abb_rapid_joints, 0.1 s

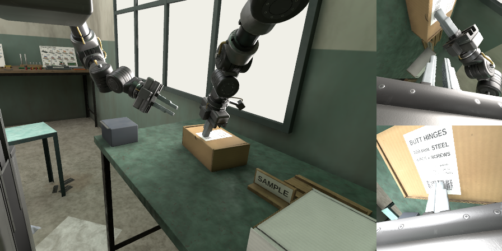R joints 77 0 -123 74 -34 1 -13, 500 57 92, 1 38 -93, -1 -93 -38, 0. L joints 20 45 -89 125 33 -28 -46, 377 85 179, 67 -64 -38, 49 0 87, 13. Torso joints 908. Base. Camera 95 -570 372, 44 84 -33, 89 -45 6
T_ROB_R: MoveAbsJ [76.6,-0.5,-122.7,73.6,-33.7,0.6,-13.5], vmax, fine, tool0;
T_ROB_R: g_MoveTo 0.0;
T_ROB_L: MoveAbsJ [20.0,44.8,-89.5,124.5,33.3,-27.7,-45.6], vmax, fine, tool0;
T_ROB_L: g_MoveTo 13.2;
Set_torso [908.2];
Set_base [0.0,0.0,0.0];

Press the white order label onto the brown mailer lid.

T_ROB_R: MoveAbsJ [77.9,0.1,-121.9,75.9,-34.8,0.2,-12.4], vmax, fine, tool0;
T_ROB_R: g_MoveTo 0.1;
T_ROB_L: MoveAbsJ [19.9,44.8,-89.4,124.7,33.5,-27.8,-45.9], vmax, fine, tool0;
